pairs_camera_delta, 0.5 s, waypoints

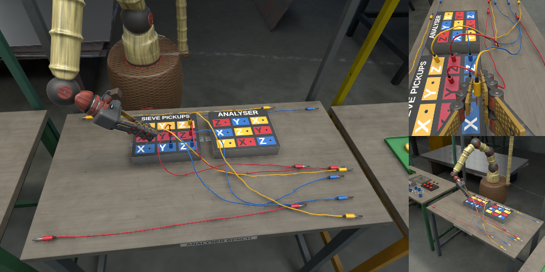R -181 -13 874, 73 39 56, 11 74 -66, 13. Base. Camera 809, 3 -66 -75

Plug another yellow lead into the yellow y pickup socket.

position x=-1 y=-71 z=+90 rotation rx=+3.2 ry=+19.0 rz=-16.7 grip=-13 | base forward=+0 left=+0 turn_left=+0.0
